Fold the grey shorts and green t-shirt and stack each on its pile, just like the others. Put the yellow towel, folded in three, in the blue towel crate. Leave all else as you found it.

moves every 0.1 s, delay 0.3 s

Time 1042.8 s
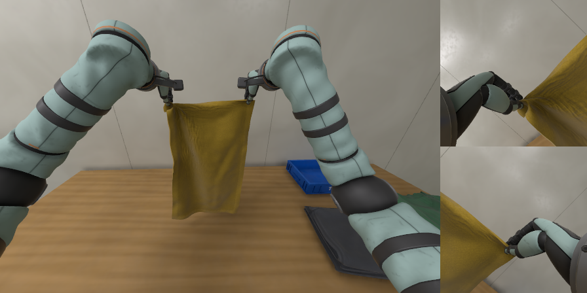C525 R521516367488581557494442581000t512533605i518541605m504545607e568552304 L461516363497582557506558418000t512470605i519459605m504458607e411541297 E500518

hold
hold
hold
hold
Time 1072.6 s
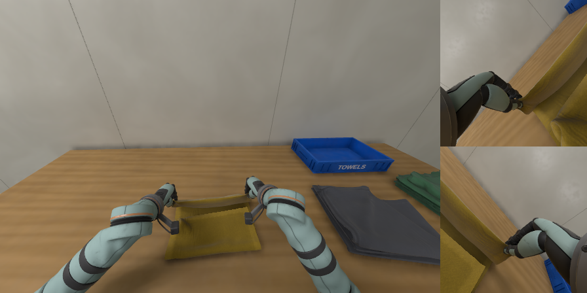C531 R525604342491591540480459589000t514532605i518543606m505542606e574619265 L460604335503591541494541409000t512468605i518457606m503459606e404612262 E500518

R502512481502497501500 L501511482503502499500
R502512483502497501500 L502511483502502499500e491503483
R502511485502498501500 L502511485502501500500e492501485
R502511487502498501500 L501511487502501500500e494502486
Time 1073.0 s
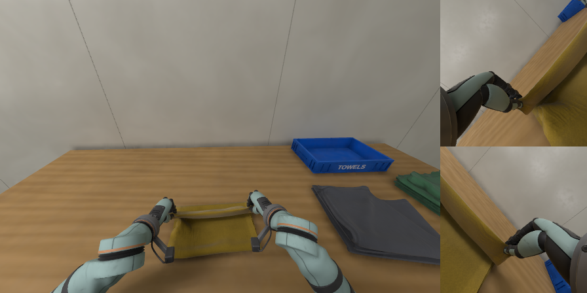C531 R526609332488589545477453585000t514532605i518543606m505542606e580625254 L461609326505589546490546412000t512468605i518457606m503459606e400615252 E500518

R501511488 L501509489e495502487
R501509490501499500500 L501509491501501500500
R501507492501499500500 L500507492501501500500
R501504495
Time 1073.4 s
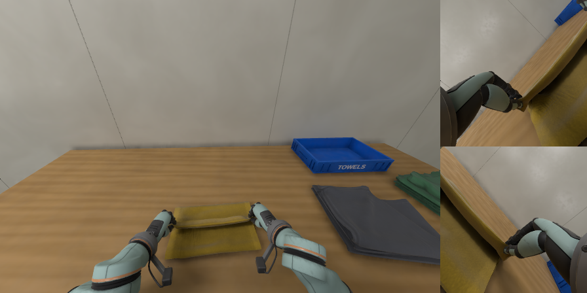C531 R526615326485587547475451583000t514532605i518543606m505542606e584627244 L461614320506587549489549414000t512468605i518457606m503459606e397617245 E500518

L500500498
hold
hold
hold
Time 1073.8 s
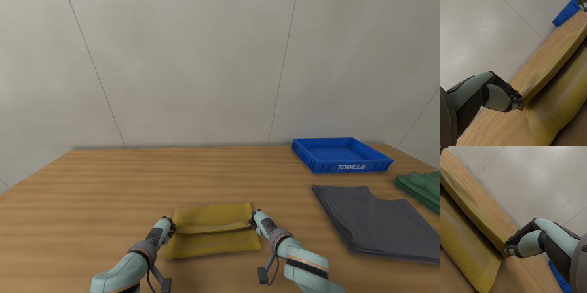C531 R527617324485586548474450582000t514532605i518543606m505542606e586628240 L461617318507587550488550414000t512468605i518457606m503459606e395617241 E500518

hold
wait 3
R500500497499501500500 L501501498499499500500
R500502496498502499500 L501503496497498501500
R499503495497502499500 L500503495497498501500
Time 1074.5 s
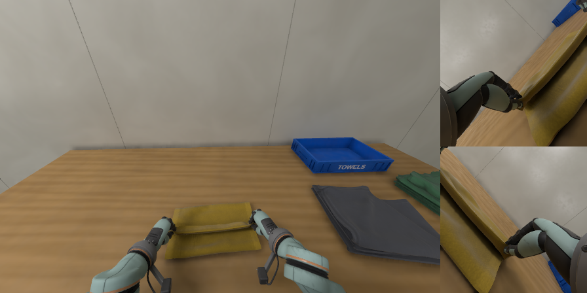C531 R527617324485587548474450582000t514532605i518543606m505542606e586628240 L461617317507587549488550414000t512468605i518457606m503459606e395617240 E500518

R499503495497502499500 L501502495497498500500
R500501497498501499500 L501501497
hold
hold
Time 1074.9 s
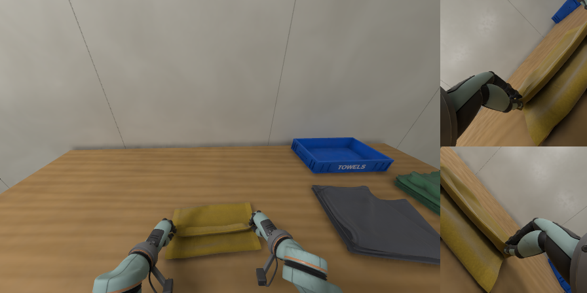C531 R526619323487588545475453584000t514532605i518543606m505542606e585628239 L461619316505588547489547412000t512468605i518457606m503459606e397619240 E500518

hold
hold
Rt503531484i497478489m500490494 Lt504470485i497521489m502510494
Rt501518492i498490495m499499497 Lt503483492i499508496m501501497
Rt500499498i500507500m500511500 Lt501501498i499494499m500491499
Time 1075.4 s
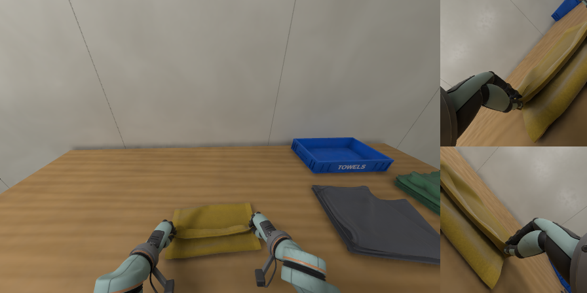C531 R526620322488589544475454586000t514532605i518543606m505542606e584629239 L462619316505589545490545411000t512468605i518457606m503459606e398620240 E500518

Rt500489499i500513500m501514500 Lt501511500i499487500m500487500
Rt500487500i501515500m501514501 Lt501513500i499485499m501487500
Ri500510499m501509500 Lm501489500
Rt500495500i500503499m501504500 Lt500504500i500496500m501495500
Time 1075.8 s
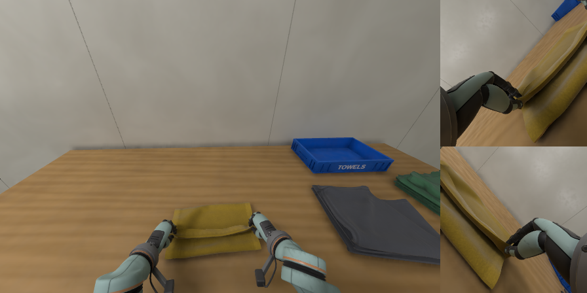C531 R526619322488589544475454586003t513532604i517548606m503547605e584629239 L462619316505589545490545411002t512468604i518453606m503454605e398619240 E500518

Rt500499500m500501500
Ri500499500
Li500501500
hold
hold
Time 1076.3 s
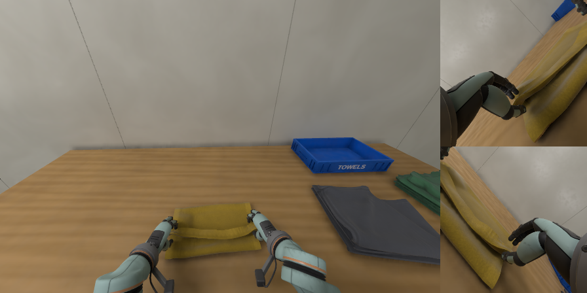C531 R526619322488589544475454586025t513520604i518559605m504558605e584629239 L462619316505589545490545411025t513480604i518441605m503442605e398619240 E500518

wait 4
R500498496498501500500 L500499497498499501500
R500498494495502499500 L501498494495498501500
R500497493493502498500 L502497492493498500500
R499497491492502498500 L502498491492498500500
R499497490491503498500 L502498490491497501500
R500497489490504498500e479503507 L502497489489496501500
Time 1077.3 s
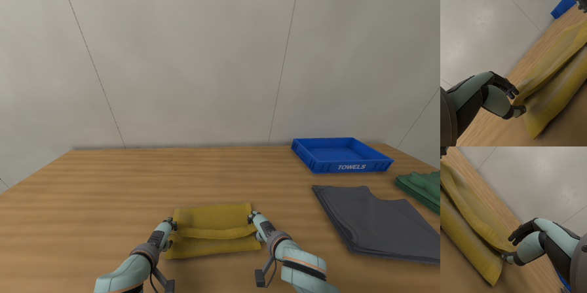C531 R527619321489591541476458588025t513520604i518558605m503558605e582629239 L462619315504591542491542410024t513479604i518442605m503442605e400621240 E500518

R500497487489504498500e478503507 L502497488489496501500
R499497486489504498500e479501508 L503497487490496501500
R499497486489504497500e482500509 L503497487490496500500
R500497487490504498500e482499509 L503497489489496500500
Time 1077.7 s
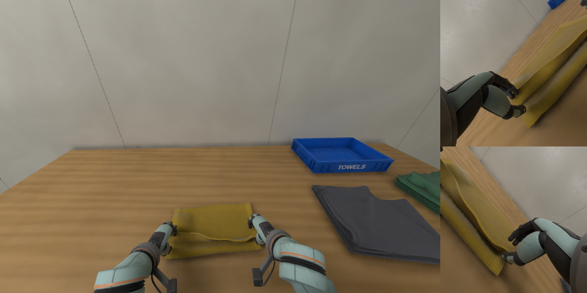C531 R526619316493596528480471593025t513520604i518558605m503558605e574631241 L462619310502596529495529404024t513479604i518442605m503442605e409625242 E500518

R499496492492504498500e481499508 L502495493491496501500e540508502
R499494496493503498500e480498509 L502493496494497501500e536504503
R499489498496502499500e483496511 L502490498496497500500e535502504
R498486499498502500500e486496511 L502487499498497500500e534500505
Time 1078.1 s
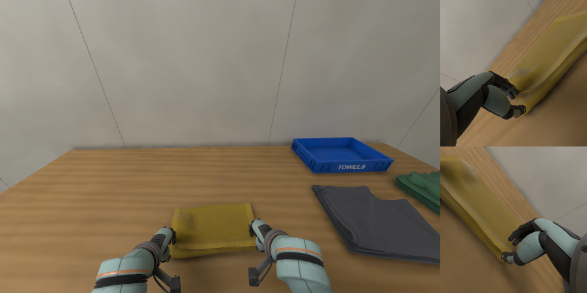C531 R526618310497599513485487598025t513520604i518558605m503558605e566631245 L464618304501599513501513401024t513479604i518442605m503442605e425631242 E500518

R499486499499502500500e483496508 L501486499499498501500e530498505
R499488499e482497504 L501487499e524497505
R499492499e489498503 L501492499e512498504
Re497499502 L500497499500499500500
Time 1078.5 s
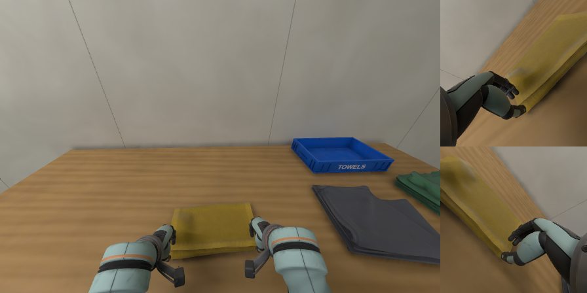C531 R526614309499600506488494599025t513520604i518558605m503558605e558630249 L464615303500600506506506400024t513479604i518442605m503442605e441632243 E500518

hold
hold
L500498499
hold
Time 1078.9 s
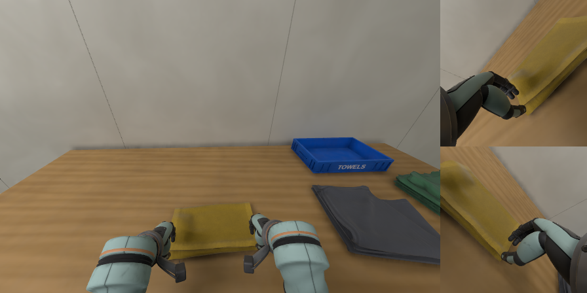C531 R525612309499600505489495599025t513521604i518558605m503558605e552629250 L465612303500600505507505400024t513479604i518442605m503442605e448631244 E500518

R500499499500501500500
hold
hold
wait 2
R500498499e511498506
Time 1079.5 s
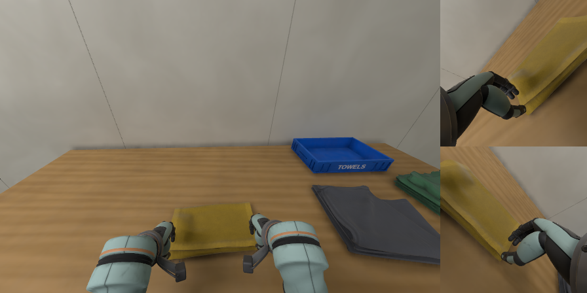C531 R525612309499600505490495599025t513521604i518558605m503558605e552629249 L464612303500600505507505400024t513479604i518442605m503442605e448631244 E500518

Re529495515
Re543490522
Re550483526
R500497499e553474529
Re554466531
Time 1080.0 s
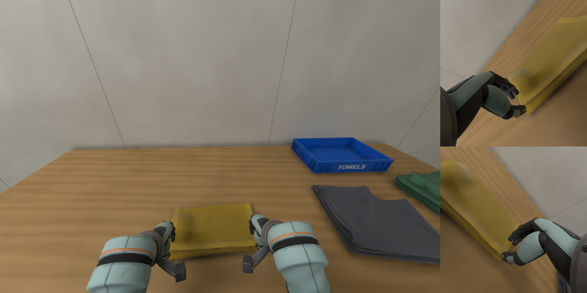C531 R525612309499600505490495599025t513520604i518558605m503558605e558628252 L464612303500600505507505400024t513479604i518442605m503442605e448631244 E500518

Re552458531
Re546452530
R500498499e539447527
Re530450522
